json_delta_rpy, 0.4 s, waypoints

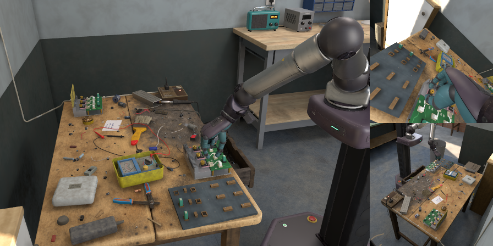R 531 -32 101, -1 1 -100, 100 -2 -1, 8, tips 15 30 124, 15 64 126, 7 43 74, -10 40 66, -22 40 58. Base. Camera 860 867 714, -22 -86 -46, -97 25 -1

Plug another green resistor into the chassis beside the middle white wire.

{"arm": {"position": {"x": 136.6, "y": 101.2, "z": -21.1}, "rotation": {"roll": 0.0, "pitch": -0.1, "yaw": 1.0}, "grip": 0.08, "thumb": {"thumb_x": -0.1, "thumb_y": -0.3, "thumb_z": 0.7}, "index": {"index_x": 0.5, "index_y": -0.7, "index_z": -0.1}, "middle": {"middle_x": -0.1, "middle_y": 0.1, "middle_z": 0.1}, "ring": {"ring_x": 0.0, "ring_y": 0.0, "ring_z": 0.3}, "little": {"little_x": 0.9, "little_y": -1.0, "little_z": 1.4}}}
